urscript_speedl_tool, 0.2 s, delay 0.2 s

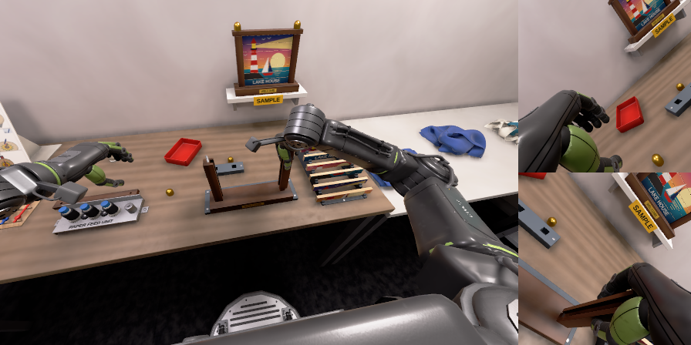R 81 379 389, 16 99 3, -19 0 98, 23, tips 14 28 124, 20 65 125, 4 66 125, -12 59 122, -28 61 110. L -354 329 307, 3 91 42, -7 42 -90, 49, tips 14 -15 124, 20 -78 126, 4 -79 125, -12 -79 122, -28 -81 109. Base. Camera 552, 0 74 67, 100 0 0

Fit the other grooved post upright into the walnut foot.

speedl(in_tool([0.003, 0.001, 0.023, 0.00, 0.00, 0.02]), a=5) # right
rq_move(236) # right
set_thumb([0.003, 0.035, -0.015]) # right
set_index([0.000, -0.020, -0.008]) # right
set_middle([0.000, -0.007, -0.003]) # right
set_ring([0.000, 0.000, 0.000]) # right
set_little([0.000, 0.000, 0.000]) # right
speedl(in_tool([0.000, 0.000, 0.000, 0.00, 0.00, 0.00]), a=5) # left
rq_move(126) # left
set_thumb([0.000, 0.000, 0.000]) # left
set_index([0.000, 0.000, 0.000]) # left
set_middle([0.000, 0.000, 0.000]) # left
set_ring([0.000, 0.000, 0.000]) # left
set_little([0.000, 0.000, 0.000]) # left
set_base([0.000, 0.000, 0.00])
